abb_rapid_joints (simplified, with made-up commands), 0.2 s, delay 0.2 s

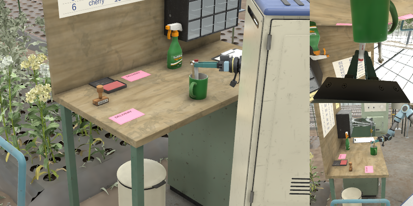R joints 106 43 28 123 103 62 -159, 453 -618 988, 97 -24 -8, 25 96 15, 15. Torso joints 629. Camera 571 1226 1695, 3 -90 -43, -100 -3 0
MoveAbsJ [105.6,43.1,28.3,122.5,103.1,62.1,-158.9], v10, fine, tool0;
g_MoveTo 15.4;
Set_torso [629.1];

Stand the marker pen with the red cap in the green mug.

MoveAbsJ [105.0,45.8,27.5,122.1,103.3,62.4,-161.3], v60, fine, tool0;
g_MoveTo 0.0;
